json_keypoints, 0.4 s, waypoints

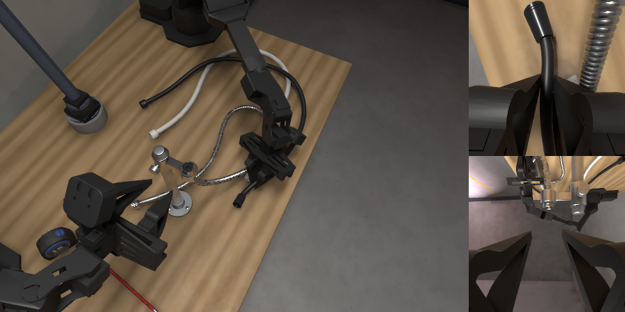R 410 -177 307, 5 93 -38, -100 4 -3, 38. L 500 30 18, 1 -41 -91, -90 39 -19, 13. Camera 602 -308 781, -21 44 -87, 89 46 1
{"right": {"points": [404.0, -288.3, 352.0, 438.4, -178.4, 307.8, 380.8, -176.2, 305.9]}, "left": {"points": [498.1, 79.1, 127.4, 484.9, 36.1, 15.0, 514.4, 23.2, 21.2]}}

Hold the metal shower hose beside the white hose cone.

{"right": {"points": [405.3, -288.0, 351.8, 438.4, -178.1, 306.7, 381.0, -176.3, 305.5]}, "left": {"points": [501.8, 80.5, 128.3, 482.9, 40.0, 14.6, 523.8, 22.1, 23.3]}}
